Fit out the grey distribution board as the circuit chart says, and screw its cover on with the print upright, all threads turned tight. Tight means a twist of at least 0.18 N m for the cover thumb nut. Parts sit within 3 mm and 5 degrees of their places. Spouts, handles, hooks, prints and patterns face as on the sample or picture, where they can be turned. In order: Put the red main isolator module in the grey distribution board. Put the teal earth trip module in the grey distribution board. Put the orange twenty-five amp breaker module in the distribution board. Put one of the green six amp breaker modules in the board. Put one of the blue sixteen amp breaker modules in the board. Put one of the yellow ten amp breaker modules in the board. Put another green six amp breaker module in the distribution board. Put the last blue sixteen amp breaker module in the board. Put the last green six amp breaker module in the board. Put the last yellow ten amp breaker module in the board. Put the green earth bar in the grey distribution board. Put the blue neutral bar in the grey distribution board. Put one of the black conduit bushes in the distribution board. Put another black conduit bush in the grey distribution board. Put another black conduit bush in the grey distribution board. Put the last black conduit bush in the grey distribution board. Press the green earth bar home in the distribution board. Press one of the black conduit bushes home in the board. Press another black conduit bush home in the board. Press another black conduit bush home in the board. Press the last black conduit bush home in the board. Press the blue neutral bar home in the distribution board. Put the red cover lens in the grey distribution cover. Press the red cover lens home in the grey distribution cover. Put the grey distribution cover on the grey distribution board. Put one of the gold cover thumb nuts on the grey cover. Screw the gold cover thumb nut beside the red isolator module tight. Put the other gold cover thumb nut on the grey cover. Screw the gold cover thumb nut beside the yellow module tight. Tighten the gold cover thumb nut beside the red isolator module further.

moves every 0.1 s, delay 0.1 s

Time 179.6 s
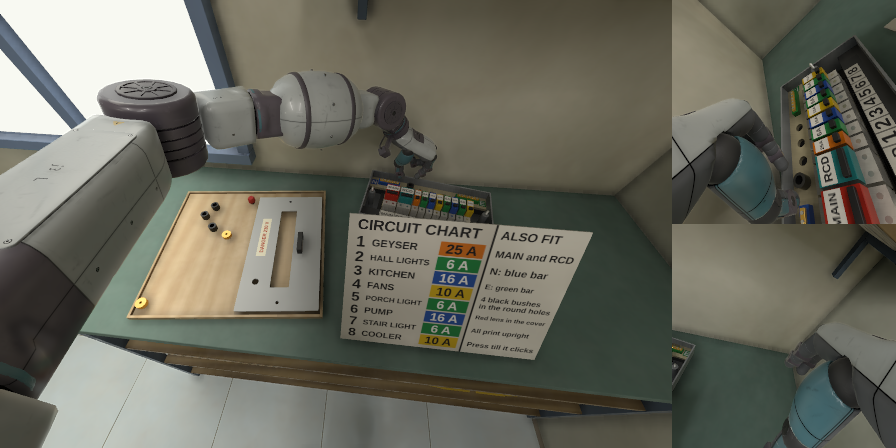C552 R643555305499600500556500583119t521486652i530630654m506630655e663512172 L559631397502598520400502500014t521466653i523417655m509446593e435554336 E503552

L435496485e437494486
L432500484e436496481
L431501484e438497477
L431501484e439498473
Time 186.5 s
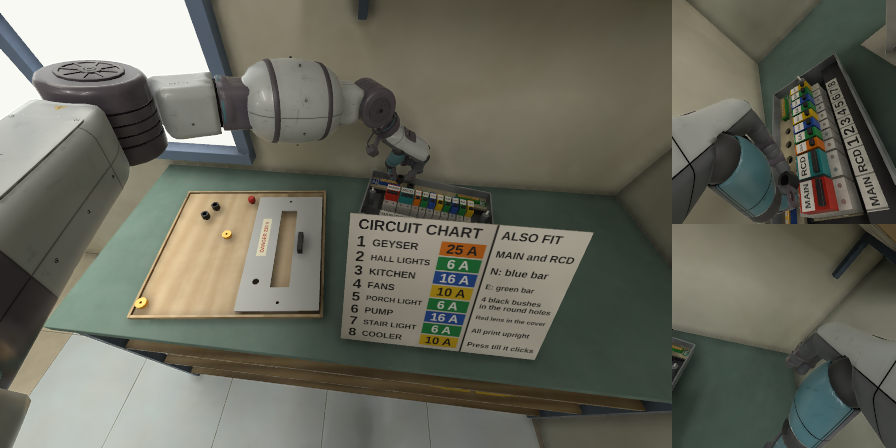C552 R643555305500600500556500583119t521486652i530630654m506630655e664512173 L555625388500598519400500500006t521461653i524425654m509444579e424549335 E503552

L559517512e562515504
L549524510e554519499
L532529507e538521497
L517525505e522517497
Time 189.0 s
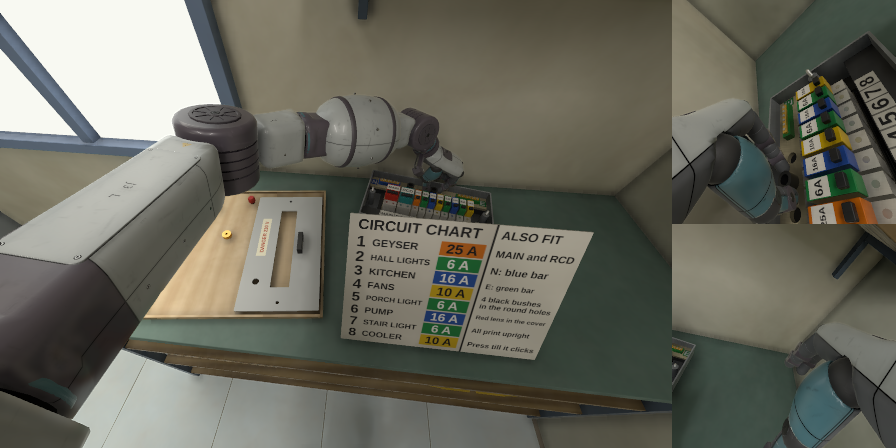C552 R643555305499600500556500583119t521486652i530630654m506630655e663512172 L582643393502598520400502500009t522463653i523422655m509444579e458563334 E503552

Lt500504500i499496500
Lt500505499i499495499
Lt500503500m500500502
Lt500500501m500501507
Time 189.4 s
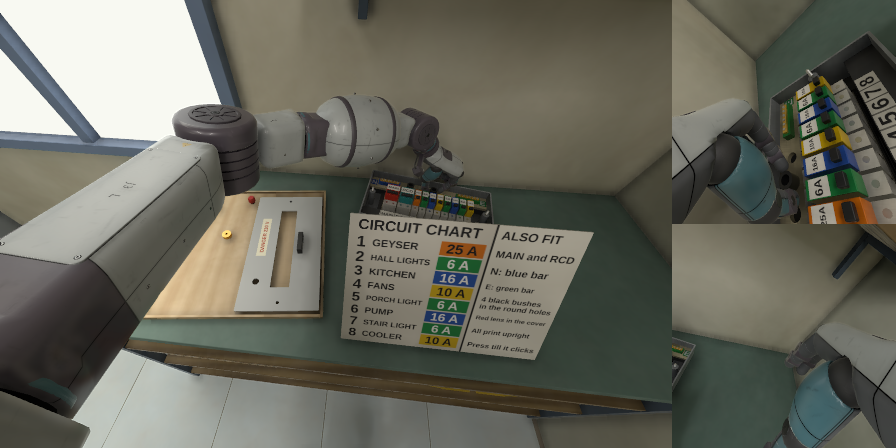C552 R643555305499600500556500583119t521486652i530630654m506630655e663512172 L582643393502598520400502500015t522466652i523418655m509444579e458563334 E503552

Lm500500507
Lm500501505
L500497500m500500503
L500493500i500501500m500500503
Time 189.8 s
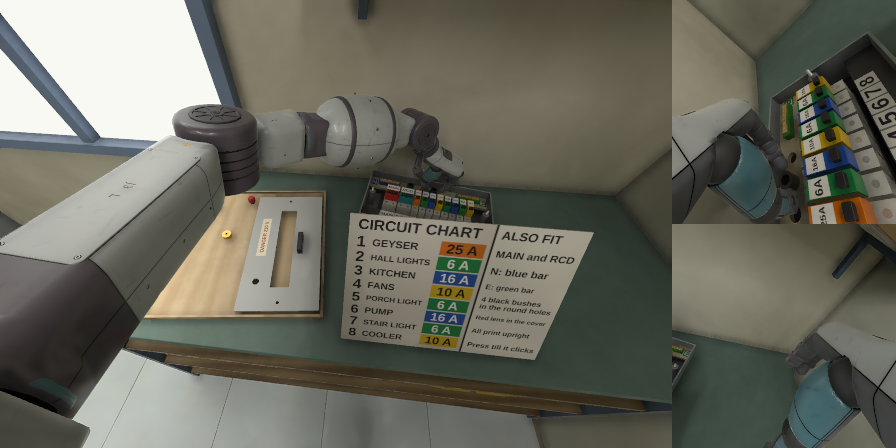C552 R643555305499600500556500583119t521486652i530630654m506630655e663512172 L582643393502598520400502500014t522466654i523417654m509445586e458563334 E503552

L500488500t499501499
L500484500m500500503
L498483500e496488502
L496485500m499500503e494488502
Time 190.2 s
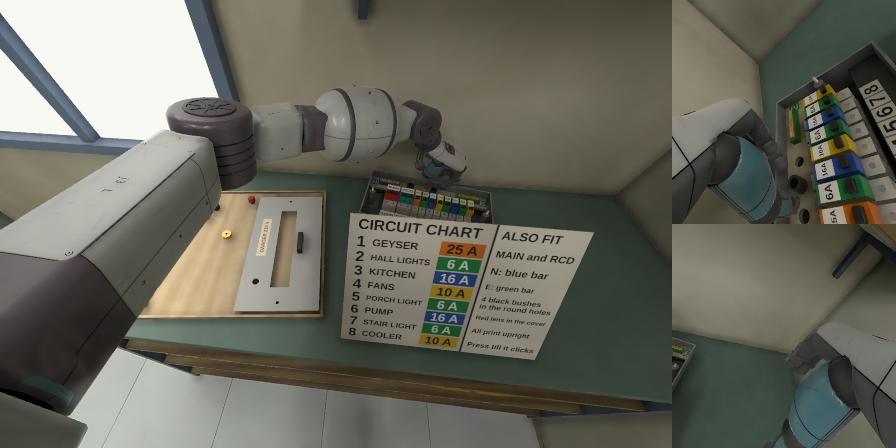C552 R643555305499600500556500583119t521486652i530630654m506630655e663512172 L582638393502598520400502500015t521467653i523417655m509445590e457561335 E503552

L487485499e485489503
L473483498499499500500m500500502e470487503
L456482499500498500500e454485501
L442489497500497500500e442488497
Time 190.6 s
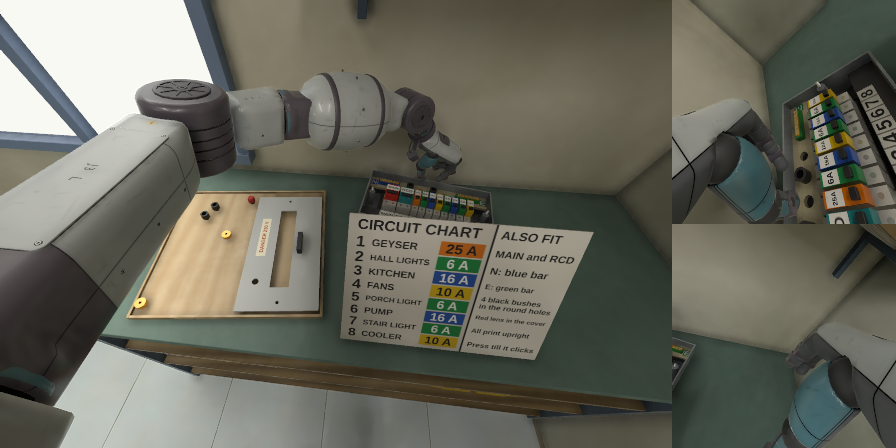C552 R643555305499600500556501583119t521486652i530630654m506630655e663512172 L573630392502598520400502499015t521467653i523417655m509446592e449555336 E503552

L433497496499497500500e436493493
L430500495499497500500e434495489
L429501496499497500500e435495485
L429500496499497501500e438495482
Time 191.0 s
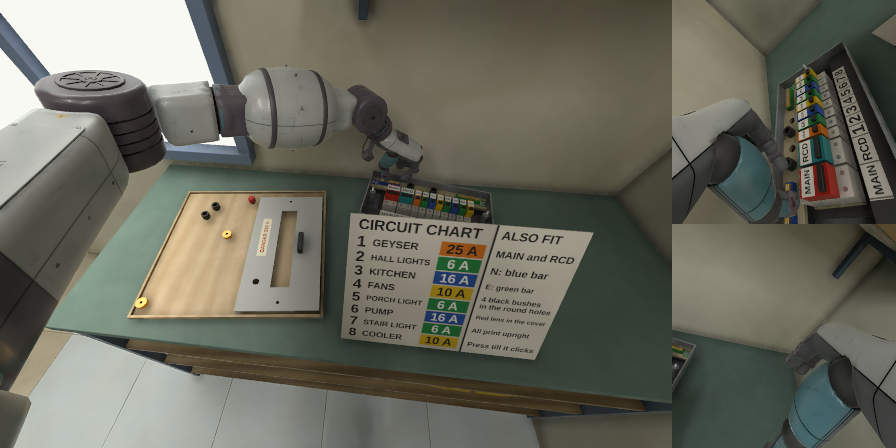C552 R643555305499600500556500583119t521486652i530630654m506630655e663512172 L545629391501598520400502495015t521467653i523417655m509446593e423551334 E503552

L429500496499497501500e440496478
L429501495499497501500e443497475
L428500496500497501500e445497472
L428501496499497501500e448499470
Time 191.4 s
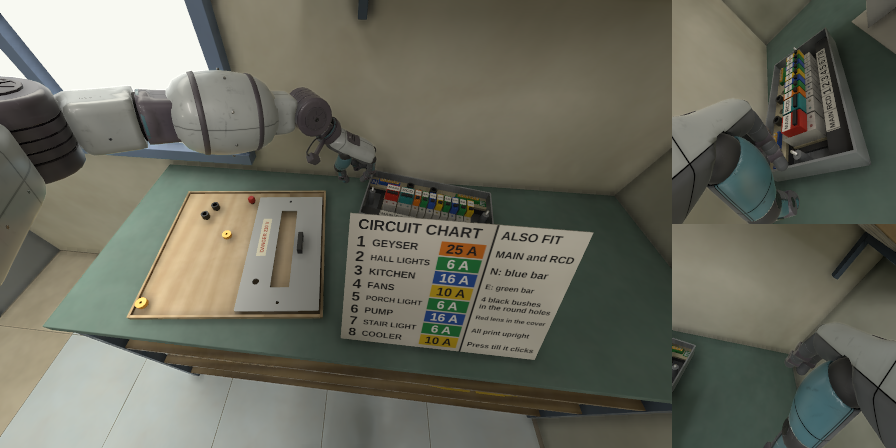C552 R643555305499600500556500583119t521486652i530630654m506630655e663512172 L514629390499598520401502490015t521467653i523417655m509446593e396549326 E503552

L429501496499497500500e451500468
L429500496499497500500e453498466
L429500496500497501500e456498464
L429501495500497501500e460500463
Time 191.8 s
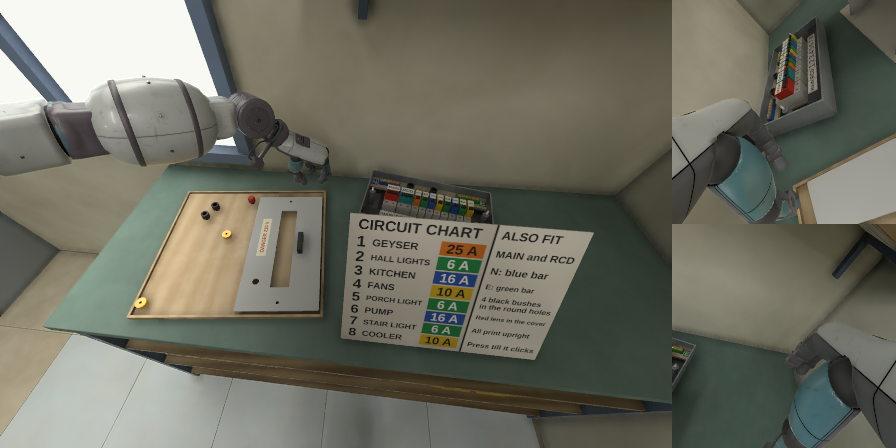C552 R643555305499600500556500583119t521486652i530630654m506630655e663512172 L483628388499598520401502486015t521467653i523417655m509446593e374549312 E503552

L430500496499497501500e463498463
L430501496499497501500e466500462
L430501496500497501500e469499462
L430502496500497501500e472498463
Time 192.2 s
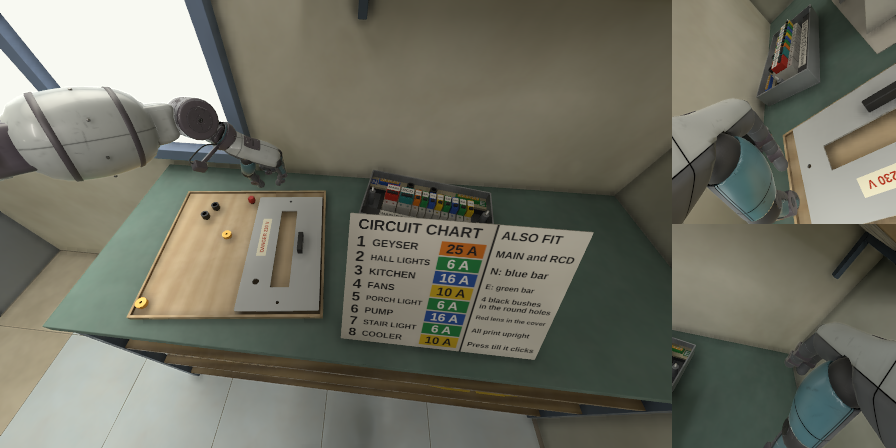C552 R643555305499600500556500583119t521486652i530630654m506630655e663512172 L452629387497598520402501481015t521467653i523417655m509446593e357549296 E503552

L431509495499497501500e476501465
L432517496499497500500e481504469
L439522497500497500500e486505475
L450525497500497501500e490506481
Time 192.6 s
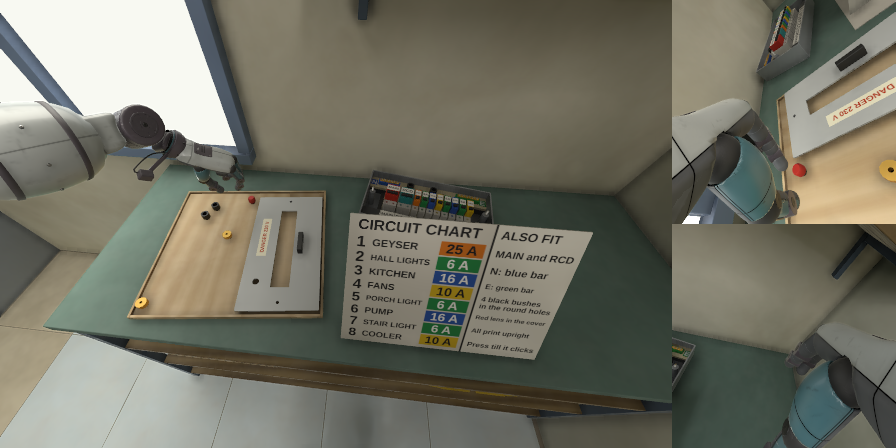C552 R643555305499600500556500583119t521486652i530630654m506630655e663512173 L422634386496598520403501477015t521467653i523417655m509446593e346549281 E503552

L467520498e495506490
L483513499e498503496
L494506500
hold
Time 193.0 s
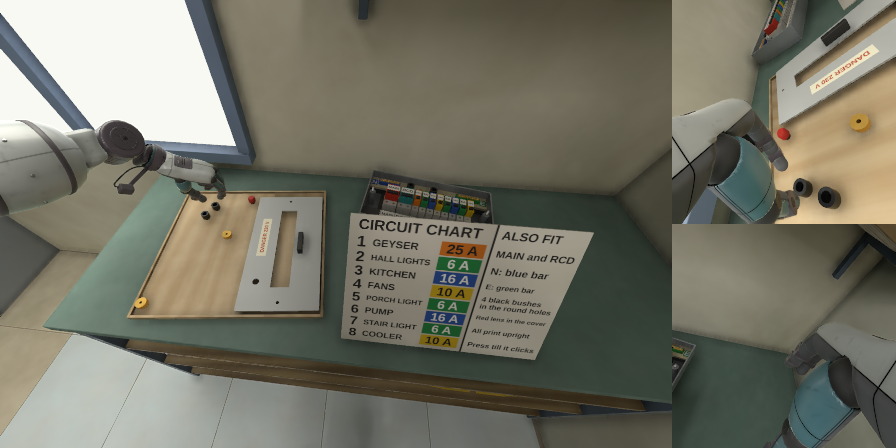C552 R643555305500600500556500583119t521486652i530630654m506630655e663512172 L410641385495598520403500475015t521467653i523417655m509446593e343551275 E503552

hold
hold
L500506500t501502500i500498500
L500511500
L500515500500499500500t500501500
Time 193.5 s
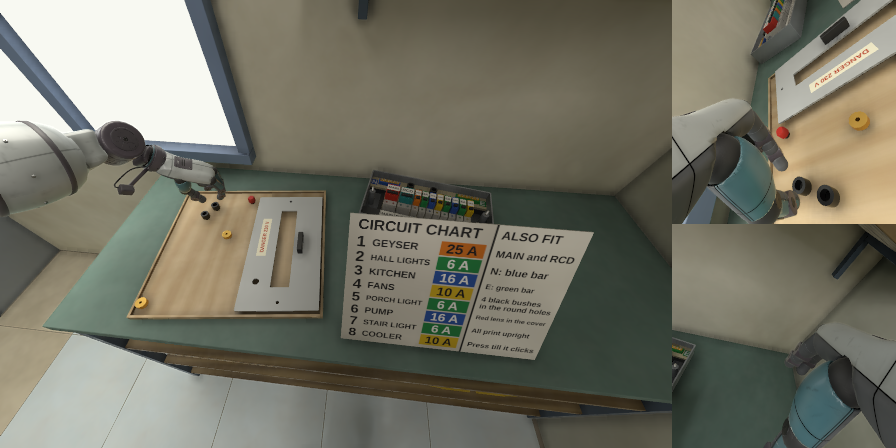C552 R643555305500600500556500583119t521486652i530630654m506630655e663512172 L410642385495598520403500475015t521467653i523417655m509446593e343552275 E503552

L500514500
L500511499
L500507500
L500503500
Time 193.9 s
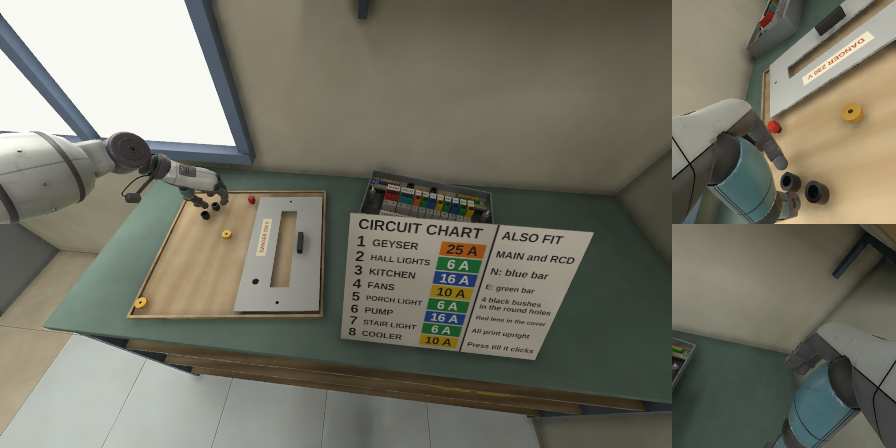C552 R643555305499600500556500583119t521486652i530630654m506630655e663512172 L410648385494598520403500474017t521469653i523416655m509446593e343554276 E503552

hold
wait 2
Lt500497500i500502500
L500501501t500494500i500506500
Lt500491500i501509500
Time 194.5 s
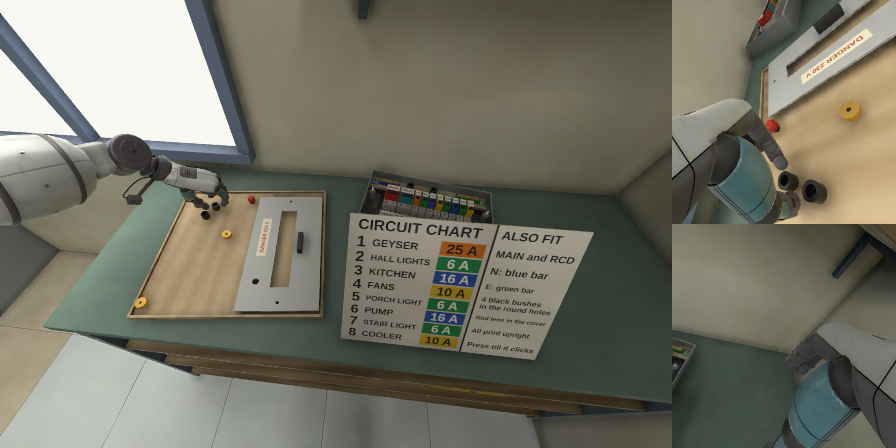C552 R643555305499600500556500583119t521486652i530630654m506630655e663512172 L410649385494598520403500474016t521468653i523416655m509446593e343554276 E503552

Lt500499500i500502500
Lt501493498i501506498m500500497
Lt501488497i502511497m500501496
Lt501485496i502514496m500500496
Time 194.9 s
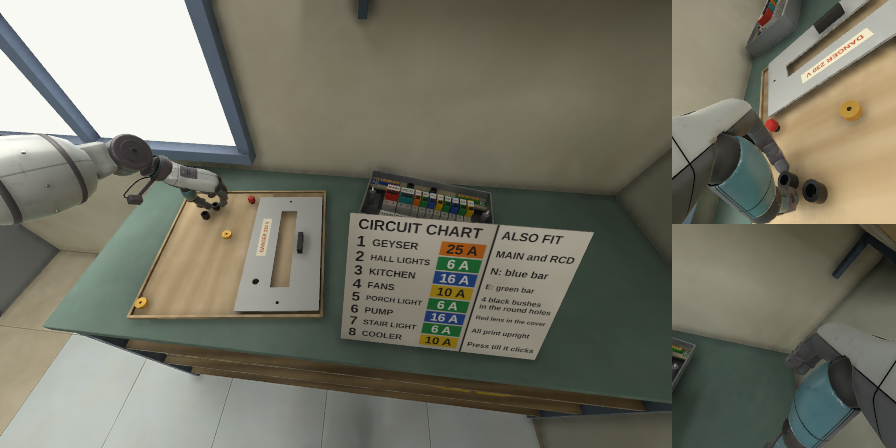C552 R643555305499600500556500583119t521486652i530630654m506630655e663512172 L410649385494598520403500474007t521462652i524422654m509445592e344554276 E503552

Lm500500496
Li502514496m500500496
Lm500500496
Lt502486496m500500496
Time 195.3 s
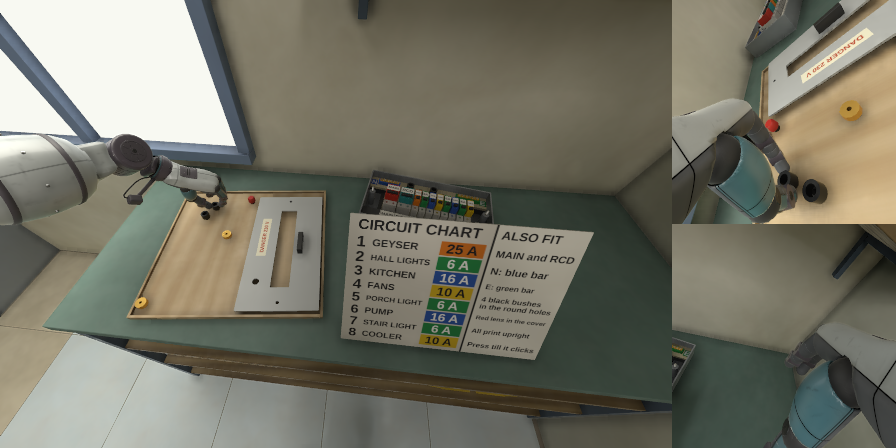C552 R643555305499600500556500583119t521486652i530630654m506630655e663512172 L410649385494598520403500474005t521460652i524424654m509446586e344554276 E503552

hold
Lm500500496
hold
hold
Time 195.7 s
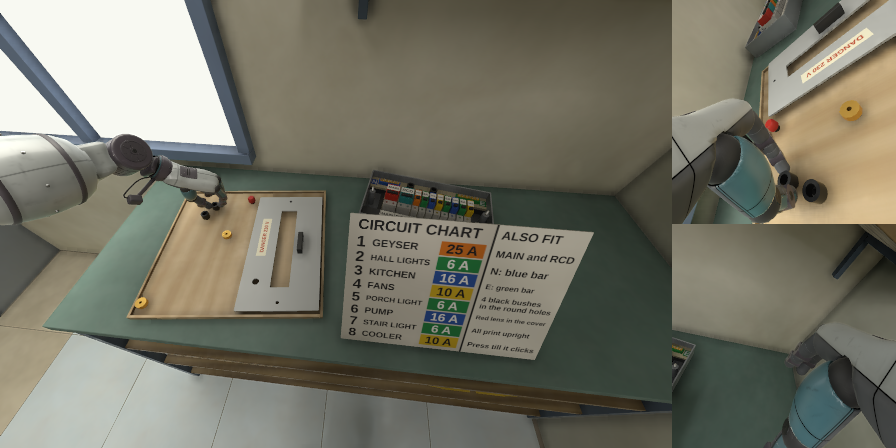C552 R643555305499600500556500583119t521486652i530630654m506630655e663512172 L410649385494598520403500474005t521460652i524424654m509445582e344554276 E503552

L501494500m500499498
L503485500
L513471501
L527461502e502486507
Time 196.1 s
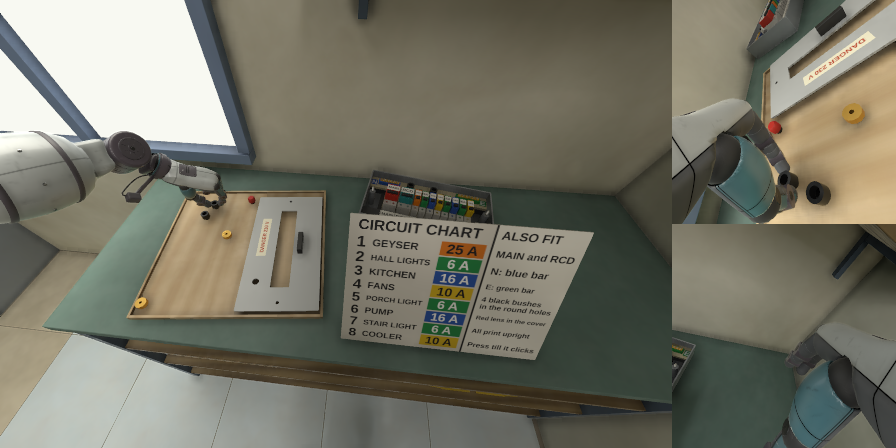C552 R643555305500600500556500583119t521486652i530630654m506630655e663512172 L410646385494598520403500474005t521460652i524424654m509445579e343553275 E503552

L544457504499500500500e506484514
L557460505e512486523
L565473506e517491529
L569485507e522495534
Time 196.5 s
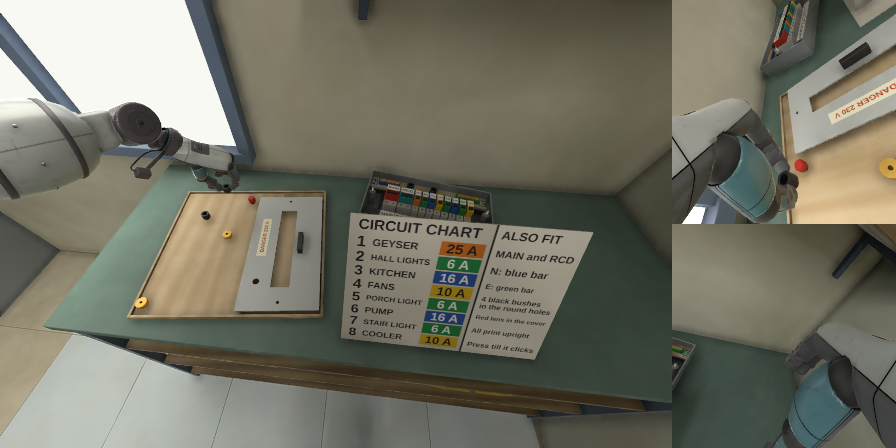C552 R643555305500600500556500583119t521486652i530630654m506630655e663512173 L428629386494598519403500474005t521460652i524424654m509444579e346548281 E503552

L571495506e526498537
L570498506e529498538
L570500505e533498539
L571499506501499499500e536499538
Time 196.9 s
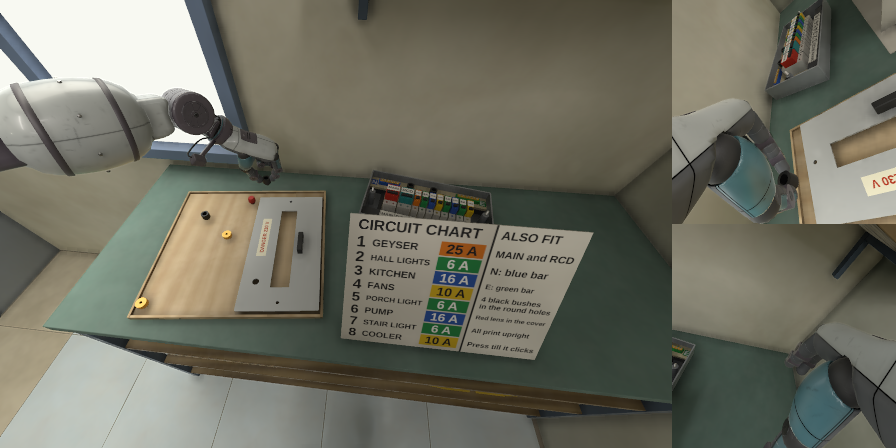C552 R643555305500600500556500583119t521486652i530630654m506630655e663512173 L458625388494598519403499474005t521460652i524424654m509444578e358546297 E503552

L571500505e539500537
L570501505e543500537
L570500506501500500500e546500536
L570499506e549501534
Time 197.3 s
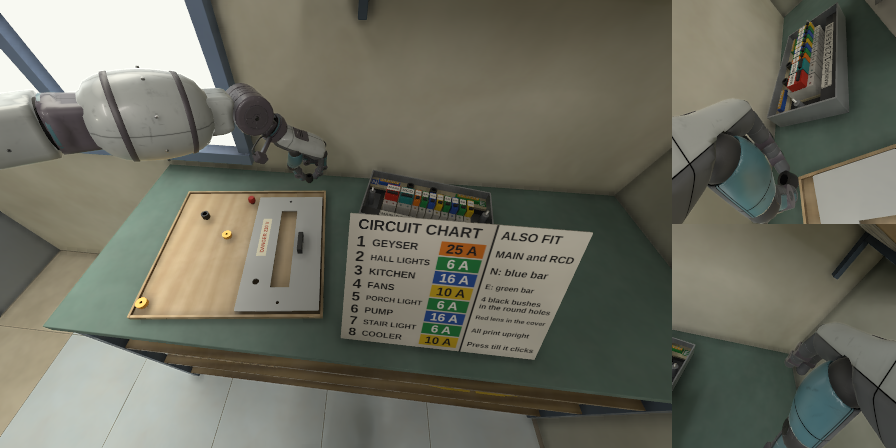C552 R643555305500600500556500583119t521486652i530630654m506630655e663512173 L489625390494598519404500473005t521460652i524424654m509444578e375545313 E503552

L570500506501499500500t503486496i502513496e552502531
L570499506e554502528
L570500505e557503526
L570501505e559504523
